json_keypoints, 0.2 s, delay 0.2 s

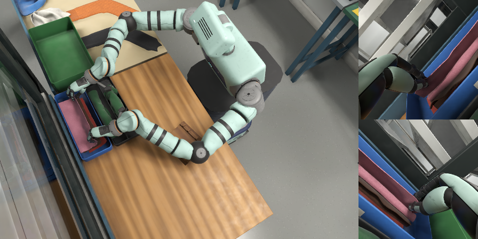R 781 -168 855, 46 0 -89, 89 -1 46, 0, tips 13 33 105, 18 42 105, 4 42 105. L 783 47 858, 47 -9 -88, -86 16 -48, 0, tips 17 -37 104, 20 -44 106, 4 -38 104. Base. Camera 741 506 1938, -27 -31 -91, -87 49 8
{"right": {"points": [725.7, -167.4, 961.4, 772.0, -167.9, 850.2, 789.8, -168.0, 859.4], "thumb": [12.6, 32.6, 105.1], "index": [18.0, 41.7, 105.2], "middle": [4.4, 41.8, 105.4]}, "left": {"points": [726.5, 57.2, 963.2, 774.6, 48.6, 853.1, 791.8, 45.4, 862.7], "thumb": [17.3, -37.2, 104.3], "index": [20.1, -44.3, 105.7], "middle": [4.5, -37.5, 103.7]}, "base": [0.0, 0.0, 0.000]}

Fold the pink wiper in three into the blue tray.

{"right": {"points": [723.6, -167.4, 960.6, 769.8, -168.0, 849.3, 787.5, -168.1, 858.5], "thumb": [15.5, 58.0, 94.3], "index": [15.9, 26.7, 97.8], "middle": [4.4, 32.9, 101.0]}, "left": {"points": [724.9, 57.4, 962.4, 771.7, 48.2, 851.8, 789.0, 45.0, 861.2], "thumb": [15.3, -57.7, 94.4], "index": [16.7, -29.6, 98.8], "middle": [4.4, -34.6, 101.9]}}
